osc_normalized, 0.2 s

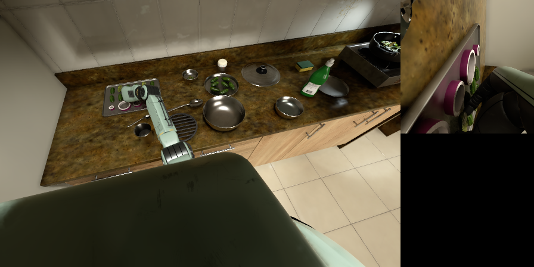R -157 818 870, 6 79 -61, -100 9 2, 17, tips 20 31 148, 20 81 150, 8 53 90, -14 48 80. Base. Head 76 58. Camera 47 67 1526, 13 52 -85, 97 -24 0

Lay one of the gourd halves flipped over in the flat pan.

[0.000, 0.000, 0.000, 0.000, 0.000, 0.000, 0.75, -0.009, 0.015, 0.002, 0.001, -0.022, 0.000, 0.000, 0.000, 0.000, 0.000, 0.000, 0.000, 0.000, 0.000, 0.000, 0.000, 0.000]
